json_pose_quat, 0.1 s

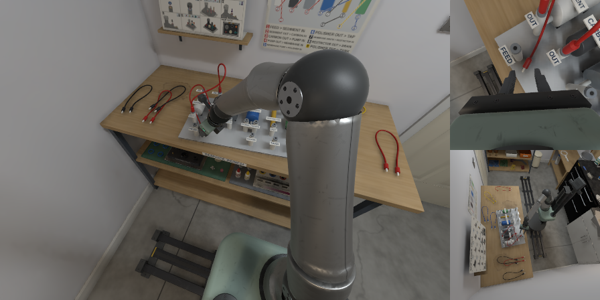R 468 416 860, 19 46 -87, 94 -35 3, 40. Base. Camera 3 173 1423, 56 19 -80, 32 -95 0
{"arm": {"position": [0.468, 0.416, 0.860], "rotation": [0.137, -0.791, -0.555, -0.218], "gripper": 0.040}, "base": [0.000, 0.000, 0.000]}

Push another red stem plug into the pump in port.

{"arm": {"position": [0.467, 0.415, 0.861], "rotation": [0.148, -0.790, -0.554, -0.217]}}
